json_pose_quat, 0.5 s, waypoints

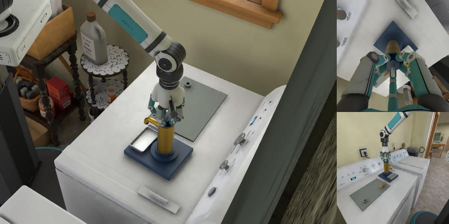R 682 -165 216, 0 0 -100, -81 58 0, 31, tips 0 -23 148, 23 -8 147, 14 19 147, -13 19 147, -22 -7 148. Base. Camera 791 -1041 1190, -8 68 -73, 98 17 5
{"arm": {"position": [0.682, -0.165, 0.216], "rotation": [0.000, 0.458, -0.889, 0.002], "gripper": 0.031, "thumb": [0.000, -0.023, 0.148], "index": [0.023, -0.008, 0.147], "middle": [0.014, 0.019, 0.147], "ring": [-0.013, 0.019, 0.147], "little": [-0.022, -0.007, 0.148]}, "base": [0.000, 0.000, 0.000]}

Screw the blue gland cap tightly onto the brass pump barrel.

{"arm": {"position": [0.681, -0.165, 0.215], "rotation": [0.002, -0.006, -1.000, 0.002], "gripper": 0.012, "thumb": [0.000, 0.002, 0.132], "index": [-0.009, 0.002, 0.125], "middle": [-0.005, -0.007, 0.126], "ring": [0.005, -0.008, 0.126], "little": [0.010, 0.003, 0.125]}}
